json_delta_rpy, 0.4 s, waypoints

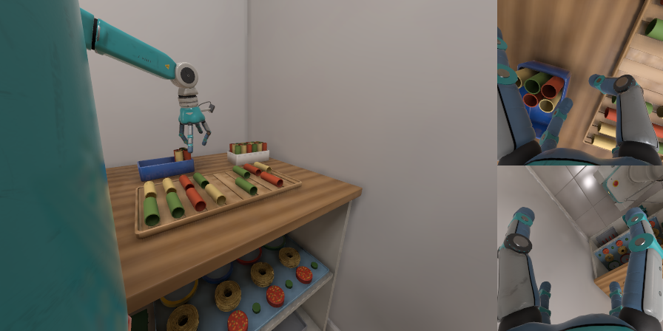R 451 -178 347, 0 0 -100, 0 100 0, 126, tips 0 -73 123, 72 0 123, 0 72 123, -72 0 123. L 373 651 119, 16 13 -98, 81 -58 5, 33, tips 0 24 123, 96 0 109, 0 -23 123, -94 0 110. Base. Head 50 17. Camera 138 72 218, 61 74 -30, 77 -64 0

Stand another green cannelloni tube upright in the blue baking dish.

{"right": {"position": {"x": -0.4, "y": -0.1, "z": 0.3}, "thumb": {"thumb_x": 0.0, "thumb_y": 0.1, "thumb_z": 0.0}, "index": {"index_x": -0.1, "index_y": 0.0, "index_z": 0.0}, "middle": {"middle_x": 0.0, "middle_y": -0.1, "middle_z": 0.0}}, "left": {"position": {"x": 88.5, "y": -89.5, "z": -35.6}, "rotation": {"roll": -8.8, "pitch": 8.2, "yaw": 23.4}, "thumb": {"thumb_x": 0.0, "thumb_y": 0.1, "thumb_z": 0.0}, "index": {"index_x": 0.0, "index_y": 0.0, "index_z": -0.1}, "middle": {"middle_x": 0.0, "middle_y": 0.6, "middle_z": 0.0}, "ring": {"ring_x": -2.0, "ring_y": 0.0, "ring_z": -2.0}}, "base": {"forward": -0.1, "left": 0.0, "turn_left": 0.0}, "head": {"pan": -0.1, "tilt": -0.1}}
